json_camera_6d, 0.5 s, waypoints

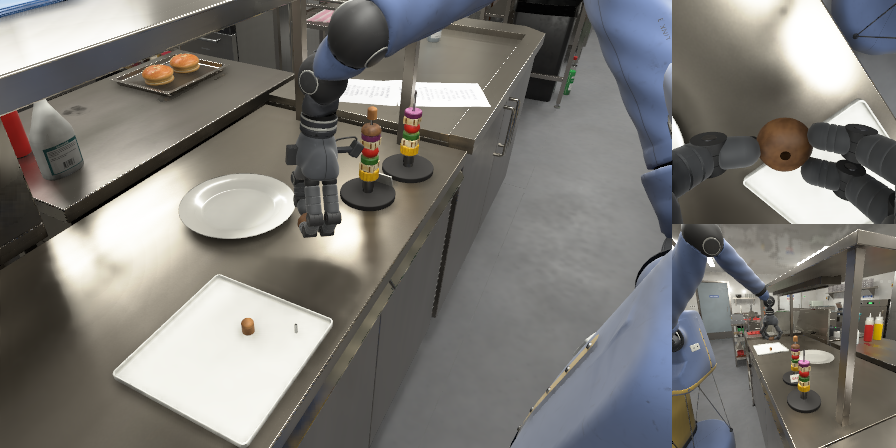R -49 -2 912, -11 84 53, 33 54 -78, 33, tips 0 -30 158, 15 27 160, -15 25 160. Base. Camera 1552, 1 -81 -59
{"arm": {"position": [-0.049, -0.002, 0.912], "rotation": [0.936, -0.091, 0.339, 0.333, 0.537, -0.775], "gripper": 0.033, "thumb": [0.000, -0.030, 0.158], "index": [0.015, 0.027, 0.160], "middle": [-0.015, 0.025, 0.160]}, "base": [0.000, 0.000, 0.000]}

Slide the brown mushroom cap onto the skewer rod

{"arm": {"position": [0.080, -0.126, 0.991], "rotation": [0.990, 0.088, 0.106, 0.037, 0.567, -0.823], "gripper": 0.018, "thumb": [0.000, -0.025, 0.157], "index": [0.015, 0.023, 0.159], "middle": [-0.015, 0.021, 0.159]}, "base": [0.000, 0.000, 0.000]}
